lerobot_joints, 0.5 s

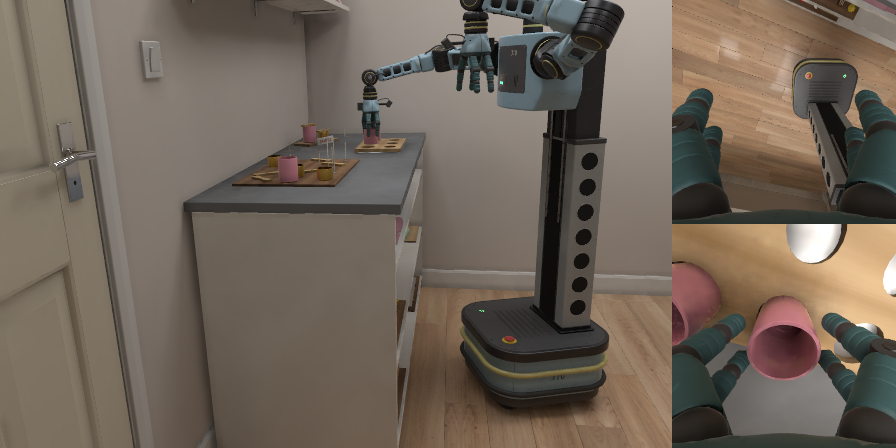R joints 103 74 -118 67 -80 77 81, 461 -567 886, 0 0 -100, 0 100 0, 61, tips 19 -39 131, 19 39 131, -19 39 131, -19 -39 131. L joints 144 75 -116 124 -65 104 -41, 350 289 1095, 0 0 -100, 0 -100 0, 112, tips 19 66 131, 19 -66 131, -19 -66 131, -19 66 131. Torso joints 672. Base. Camera 928 1784 1171, -12 -95 -27, -99 14 -4
{"right_j1.pos": 103.3, "right_j2.pos": 74.0, "right_j3.pos": -118.2, "right_j4.pos": 66.9, "right_j5.pos": -80.4, "right_j6.pos": 77.4, "right_j7.pos": 81.0, "right_grip.pos": 55, "right_thumb_x.pos": 18.7, "right_thumb_y.pos": -38.8, "right_thumb_z.pos": 130.7, "right_index_x.pos": 18.6, "right_index_y.pos": 38.6, "right_index_z.pos": 131.0, "right_middle_x.pos": -18.6, "right_middle_y.pos": 38.7, "right_middle_z.pos": 131.3, "right_ring_x.pos": -18.6, "right_ring_y.pos": -39.0, "right_ring_z.pos": 131.2, "left_j1.pos": 143.8, "left_j2.pos": 74.9, "left_j3.pos": -116.4, "left_j4.pos": 123.9, "left_j5.pos": -64.5, "left_j6.pos": 104.0, "left_j7.pos": -40.9, "left_grip.pos": 100, "left_thumb_x.pos": 18.6, "left_thumb_y.pos": 66.1, "left_thumb_z.pos": 131.0, "left_index_x.pos": 18.6, "left_index_y.pos": -66.1, "left_index_z.pos": 131.0, "left_middle_x.pos": -18.6, "left_middle_y.pos": -66.1, "left_middle_z.pos": 131.0, "left_ring_x.pos": -18.6, "left_ring_y.pos": 66.1, "left_ring_z.pos": 131.0, "t1.pos": 671.9, "forward.pos": 0.0, "left.pos": 0.0, "turn_left.pos": 0.0}

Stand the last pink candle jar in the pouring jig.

{"right_j1.pos": 107.1, "right_j2.pos": 74.8, "right_j3.pos": -116.5, "right_j4.pos": 67.9, "right_j5.pos": -82.1, "right_j6.pos": 82.5, "right_j7.pos": 81.5, "right_grip.pos": 56, "right_thumb_x.pos": 18.4, "right_thumb_y.pos": -40.3, "right_thumb_z.pos": 130.6, "right_index_x.pos": 18.6, "right_index_y.pos": 39.1, "right_index_z.pos": 131.0, "right_middle_x.pos": -18.6, "right_middle_y.pos": 38.9, "right_middle_z.pos": 131.3, "right_ring_x.pos": -18.6, "right_ring_y.pos": -39.0, "right_ring_z.pos": 131.2, "left_j1.pos": 143.8, "left_j2.pos": 74.9, "left_j3.pos": -116.4, "left_j4.pos": 124.0, "left_j5.pos": -64.5, "left_j6.pos": 104.0, "left_j7.pos": -40.9, "left_grip.pos": 100, "left_thumb_x.pos": 18.6, "left_thumb_y.pos": 66.1, "left_thumb_z.pos": 131.0, "left_index_x.pos": 18.6, "left_index_y.pos": -66.1, "left_index_z.pos": 131.0, "left_middle_x.pos": -18.6, "left_middle_y.pos": -66.1, "left_middle_z.pos": 131.0, "left_ring_x.pos": -18.6, "left_ring_y.pos": 66.1, "left_ring_z.pos": 131.0, "t1.pos": 671.9, "forward.pos": -0.2, "left.pos": 0.1, "turn_left.pos": 0.0}
